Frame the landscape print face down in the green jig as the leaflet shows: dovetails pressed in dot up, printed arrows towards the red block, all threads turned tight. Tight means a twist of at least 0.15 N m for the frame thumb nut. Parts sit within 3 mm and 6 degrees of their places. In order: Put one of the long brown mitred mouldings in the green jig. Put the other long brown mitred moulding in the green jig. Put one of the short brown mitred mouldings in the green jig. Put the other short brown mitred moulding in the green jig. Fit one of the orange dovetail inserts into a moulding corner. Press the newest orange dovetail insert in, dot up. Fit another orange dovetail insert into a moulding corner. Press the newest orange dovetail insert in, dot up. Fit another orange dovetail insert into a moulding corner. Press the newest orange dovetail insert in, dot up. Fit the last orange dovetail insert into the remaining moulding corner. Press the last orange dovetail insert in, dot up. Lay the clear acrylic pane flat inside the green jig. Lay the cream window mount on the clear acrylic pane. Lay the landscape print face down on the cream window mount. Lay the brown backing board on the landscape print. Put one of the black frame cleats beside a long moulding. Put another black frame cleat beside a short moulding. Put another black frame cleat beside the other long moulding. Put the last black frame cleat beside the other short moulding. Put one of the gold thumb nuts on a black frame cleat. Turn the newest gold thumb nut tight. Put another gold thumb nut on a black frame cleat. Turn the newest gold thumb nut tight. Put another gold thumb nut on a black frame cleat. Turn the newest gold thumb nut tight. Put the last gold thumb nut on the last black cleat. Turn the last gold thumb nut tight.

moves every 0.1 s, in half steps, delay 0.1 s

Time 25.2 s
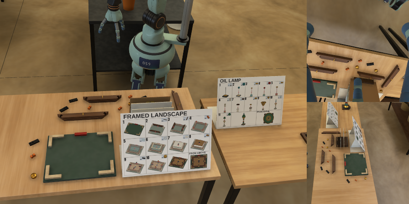C542 R462730653500600501599500488142t500418647i571541647m429541647e522645712

hold
B501499500
B503497501
B506493503
B510490505
B513487506
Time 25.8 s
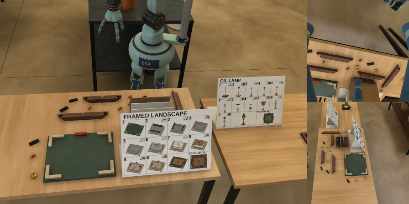C542 R461730652500600500599500488142t500418647i571541647m429541647e521645711

B516483507
B519480508
B521478509
B524475511
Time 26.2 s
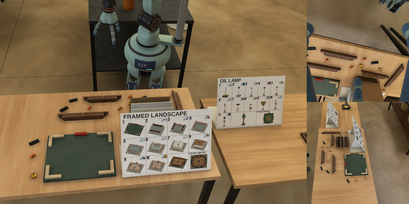C542 R455730645500600500600500490142t500418647i571541647m429541647e513645705

B526473512
B528471512
B530469513
B532466515
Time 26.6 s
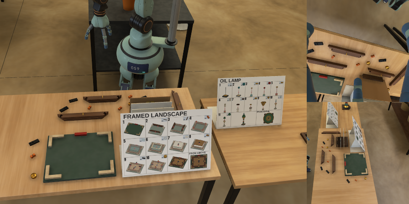C542 R444730633500600500600500494142t500418647i571541647m429541647e501645695

B534465515
B535464515
B535464516
B536463517
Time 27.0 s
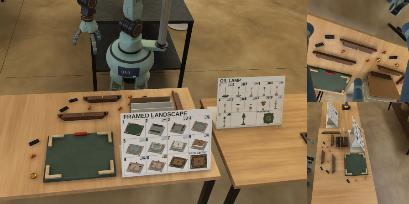C542 R431730616500600501600500498142t500418647i571541647m429541647e485645681

B537462516
B538461516
B537462516
B536463516
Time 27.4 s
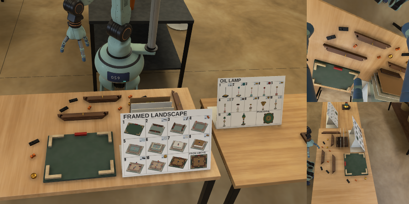C542 R418730597500600500600500503142t500418647i571541647m429541647e468645665

B536463516
B535464516
B533465515
B532466514
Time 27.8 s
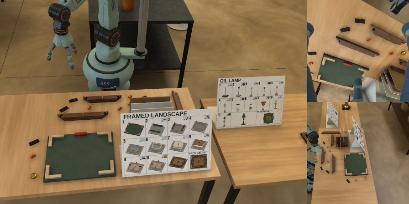C542 R406730578500600501600500508142t500418647i571541647m429541647e453645648

B530469513
B528471513
B526473512
B524476511
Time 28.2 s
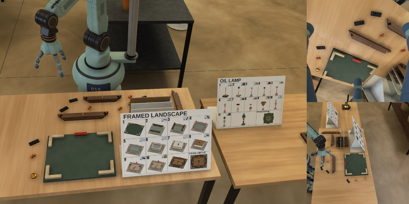C542 R396730562500600501599500513142t500418647i571541647m429541647e440645634

B522478509
B519481508
B515484507
B512487506
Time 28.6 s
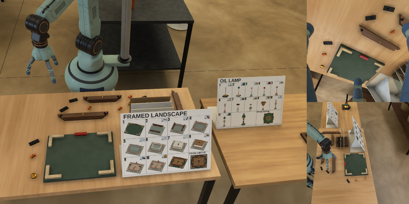C542 R390731550500600501599500515142t500418647i571541647m429541647e432645623

B509490504
B506493503
B503496501
hold
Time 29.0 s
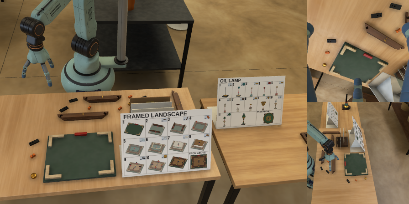C542 R387730544500600501599500517142t500418647i571541647m429541647e428645618

hold
hold
hold
Rt500501500i499500500m501500500
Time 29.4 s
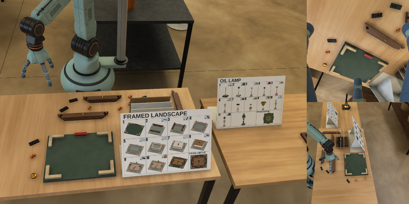C542 R387730544500600500599500517142t500418647i571541647m429541647e428645618

R501492501500502500500t500512500i490494500m510494500
R504486501500504500500
R510492499500510500500t500510499i491495499m509495499
R516504499500516500500t500507499i491495499m509495499
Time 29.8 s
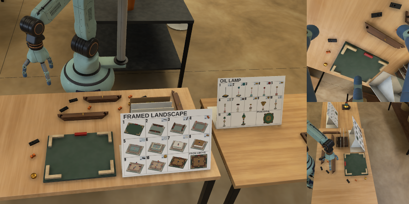C542 R387729544500600500599500515128t500428647i562536647m438536647e428645618

R523520500500524500500t500506500i490495500m510495500
R530532502500530500500t500505500i490494500m510494500
R533538502500532500500t500506500i489494500m511494500
R533542502499534499500t500507500i490494500m510494500
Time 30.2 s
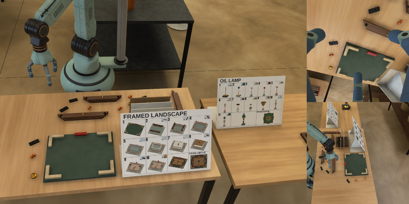C542 R392733544500600501600500498106t500436647i551530647m449530647e428645620

R533542502499534499500t500508500i490494500m510494500
R533542502500534500500t500509500i490494500m510494500
R533542502500532500500t500509500i490494500m510494500
R531542500499532499500t500509500i491495500m509495500
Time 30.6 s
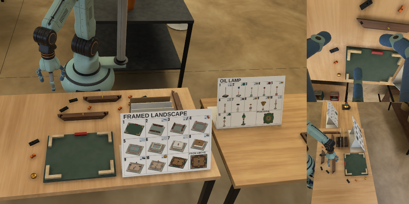C542 R400742545500600500596500472081t500446646i539523647m461523647e428645620

R531544500499534499500t500511500i496497500m504497500
R531544503500532500500t500512500i497498500m503498500
R533542502500532500500t500504500
R531542500499532499500t500507498i487493496m513493496
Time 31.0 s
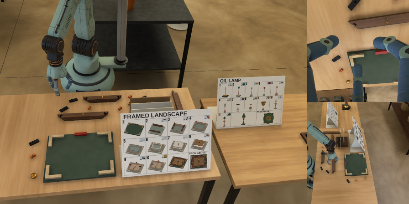C542 R406752545499600500586501449060t500459647i532518647m468518647e427645618

R531544500500532497500t500504500i499500500m501500500
R531542500500532497500t500509498i491495497m509495497
R533542502499534499500t500501501i505503502m495503502
R531544503500534500500
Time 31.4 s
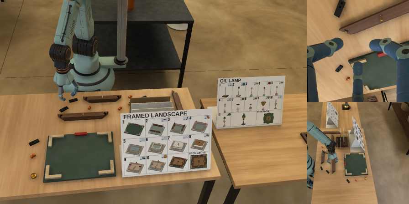C542 R413761545500600500571500430046t500466646i526515645m474515645e426646613

R530544502500532500500
R531542500499530499500
R531542500499532499500
R530544502500532500500
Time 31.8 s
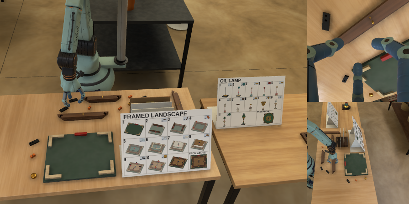C542 R420771545500600500552500414052t500465647i529517647m471517647e426647607

R530544502500532500500
R531542500499530499500
R528542500499528499500
R521540502499524499500
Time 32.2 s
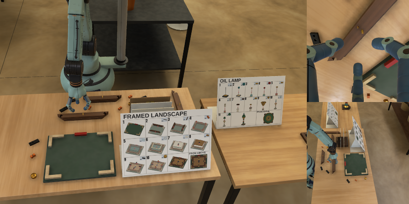C542 R427780546499600500529500404053t500465647i530517647m470517647e427649599

R516536502499516499500
R508528500500508500500
R504516501
hold
